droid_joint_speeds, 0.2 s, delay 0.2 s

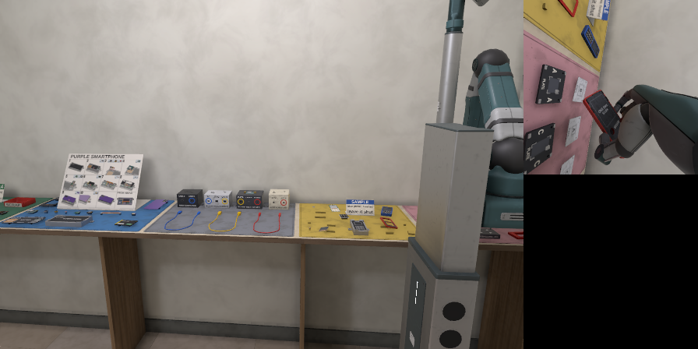R joints -86 30 142 -48 -58, 118 464 1000, 55 45 -70, -62 78 2, 29, tips 15 17 109, 16 77 110, 6 45 63. Torso joints 743. Base. Camera -542 -1066 1405, -11 97 -22, 99 11 -1

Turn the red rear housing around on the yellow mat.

[0.01, 0.00, 0.00, 0.00, 0.00, 0.85, 0.003, -0.004, 0.008, 0.000, 0.000, 0.000, 0.000, 0.000, 0.000, 0.000, 0.021, 0.000, 0.00]
